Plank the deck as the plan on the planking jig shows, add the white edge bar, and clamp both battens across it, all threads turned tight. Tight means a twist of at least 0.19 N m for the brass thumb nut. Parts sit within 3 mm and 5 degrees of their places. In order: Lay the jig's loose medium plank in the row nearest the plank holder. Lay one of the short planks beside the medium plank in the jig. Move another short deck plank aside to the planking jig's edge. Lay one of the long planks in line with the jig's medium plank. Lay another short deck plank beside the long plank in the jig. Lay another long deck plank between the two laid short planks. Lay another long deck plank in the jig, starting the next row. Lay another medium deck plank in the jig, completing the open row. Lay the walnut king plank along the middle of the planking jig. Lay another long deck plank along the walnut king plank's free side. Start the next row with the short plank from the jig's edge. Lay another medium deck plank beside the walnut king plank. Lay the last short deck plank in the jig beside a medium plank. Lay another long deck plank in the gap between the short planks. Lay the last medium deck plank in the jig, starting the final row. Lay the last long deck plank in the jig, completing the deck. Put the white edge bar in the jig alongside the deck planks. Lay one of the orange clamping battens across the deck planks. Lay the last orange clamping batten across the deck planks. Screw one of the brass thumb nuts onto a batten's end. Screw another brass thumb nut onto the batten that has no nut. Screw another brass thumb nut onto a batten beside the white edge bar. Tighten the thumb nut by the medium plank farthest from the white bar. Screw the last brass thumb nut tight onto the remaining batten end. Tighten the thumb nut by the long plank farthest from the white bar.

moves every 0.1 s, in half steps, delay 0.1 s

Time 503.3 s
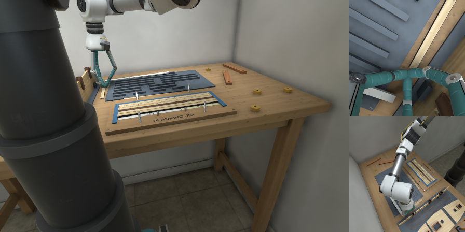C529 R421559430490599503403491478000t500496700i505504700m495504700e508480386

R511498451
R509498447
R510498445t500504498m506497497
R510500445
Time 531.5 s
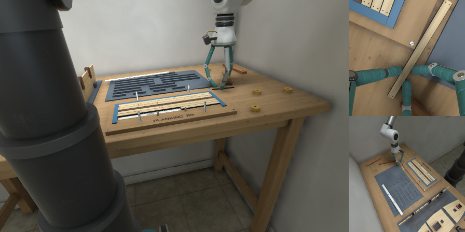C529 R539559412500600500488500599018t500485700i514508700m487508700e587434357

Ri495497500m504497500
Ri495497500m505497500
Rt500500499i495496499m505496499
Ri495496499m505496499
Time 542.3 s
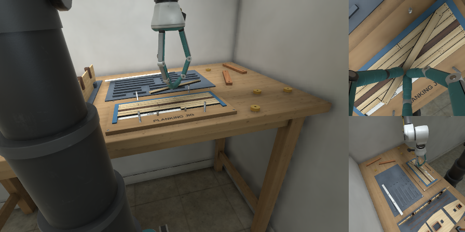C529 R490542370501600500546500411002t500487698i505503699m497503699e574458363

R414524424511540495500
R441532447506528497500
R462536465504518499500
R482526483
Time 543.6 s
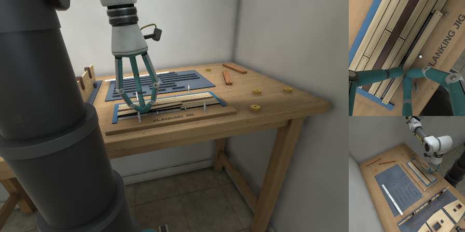C529 R475553357504600506522505403002t500487698i505503699m497503699e560476360

R492506497
R494502497499500504500
R498502500499500506500
R502502502499500506500
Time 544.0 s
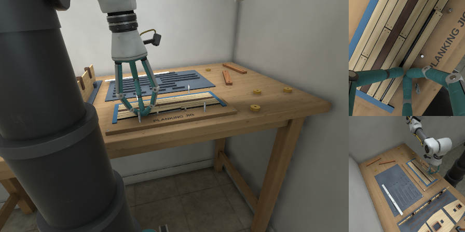C529 R474555357503600506522505403002t500487698i505503699m497503699e561476359

R499500504
hold
R498498502
hold
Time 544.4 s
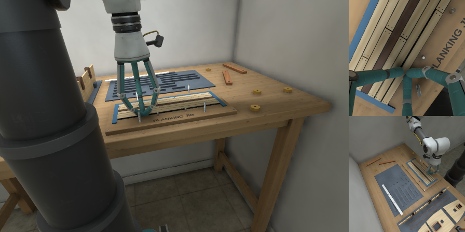C529 R474555358501600505522505403002t500487698i505503699m497503699e562475359

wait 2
Rt500510497i486492493m514491493
Rt500502499i497499497m502498497
Rt500493501i510506500m488506500
Rt500490501i515508501m484509501
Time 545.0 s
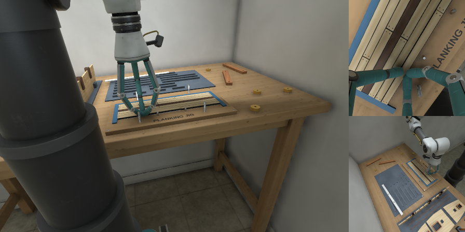C529 R474555358501600505522505403004t500487698i506503698m496503699e562475359

Rt500488501m486508501
Rt500491501
hold
hold
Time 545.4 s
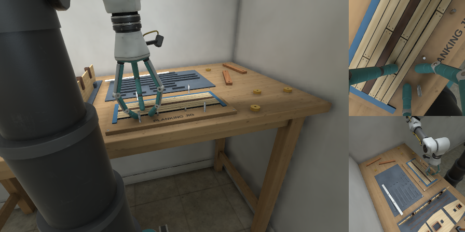C529 R474555358501600506522505403034t500475699i520511700m480511699e562475359

R498498498
hold
R498488500t500500501
R497472506
R493456525t500502500
R486452559t500503499
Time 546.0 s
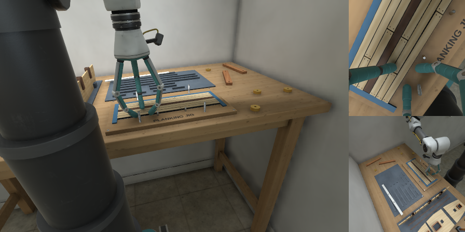C529 R474552359500600506522505403035t500475700i520511700m480512699e562474361

R477460596498498500500
R473476627e478476556
R468488647498496500500
R467494657498496500500
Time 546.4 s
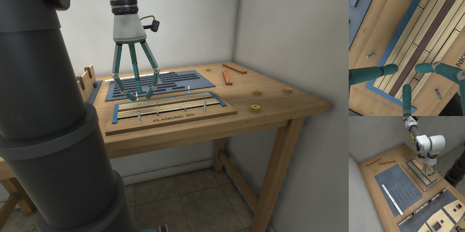C529 R470547376501600505523504403033t500477699i520511700m480512699e557471370

R466496659498496502500
R466498659498496502500
R467498657498496502500
R467498657498496500500
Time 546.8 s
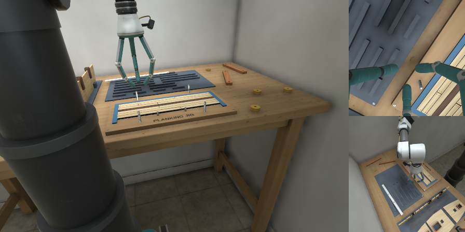C529 R464547404500600502526502403033t500477699i520511700m480512699e548470380

R467496657500496500500
R467496657500496500500
R470496645500496502500
R472498631
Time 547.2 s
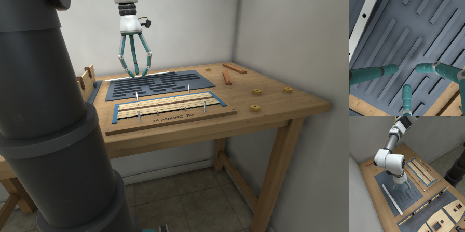C529 R458546433500600500528500404033t500477699i520511700m480512699e534467390

R478504604502498500500
R484512574
R490514541
R495508520502500500500
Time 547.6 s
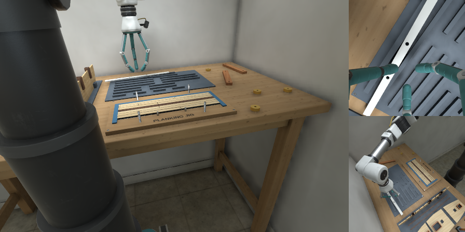C529 R454548451500600500529500404033t500477699i520511700m480511699e523465395

R499502504
hold
hold
hold
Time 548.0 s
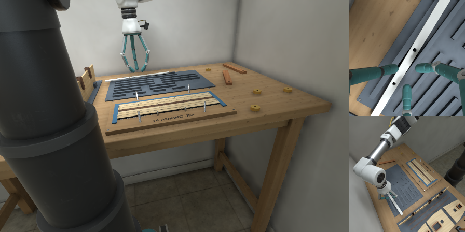C529 R454549452500600500529500404033t500477699i520511700m480512699e523465396

R498506498
R498516498
R497524495498500500500
R497524495
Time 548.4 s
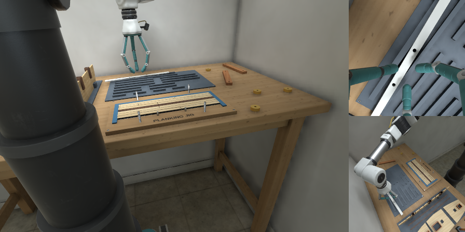C529 R454551452500600500529500404033t500477699i520511700m480512699e522466395

R496522497
R498518498
R498512498
R498508498
